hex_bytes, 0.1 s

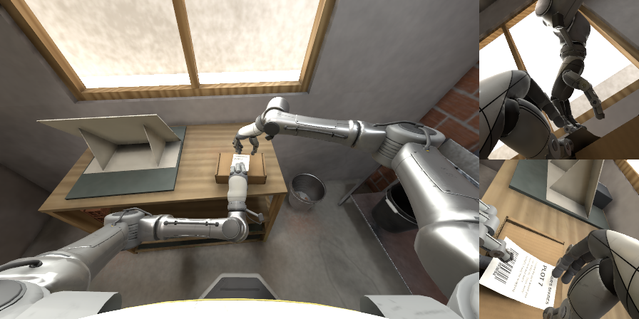R 29 505 502, 5 100 -1, -95 5 31, 42, tips 14 22 134, 24 80 135, 6 81 136, -11 81 132. L 6 514 411, 0 34 94, 1 94 -34, 9, tips 16 -33 134, 17 -68 136, 6 -47 80, -11 -43 71. Base. Head 1 48. Camera 1390, 0 74 67, 100 0 0

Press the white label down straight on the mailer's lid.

81C76181E800800800986800800800800800800800800800800800800800800800800800800EB2800800800800800800800800800800800800800800800800800
